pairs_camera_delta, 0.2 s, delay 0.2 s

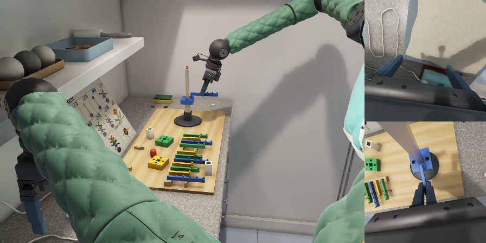R 92 -130 1511, -32 84 43, 17 -40 90, 7. L -243 162 640, 2 92 40, -14 39 -91, 110. Base. Camera 642, -2 -92 -40

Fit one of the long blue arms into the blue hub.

R: position x=+0 y=+10 z=+5 rotation rx=-0.4 ry=+0.3 rz=-0.3 grip=-6 | L: position x=+0 y=+0 z=+0 rotation rx=+0.1 ry=+0.0 rz=+0.0 | base forward=+0 left=+0 turn_left=+0.0
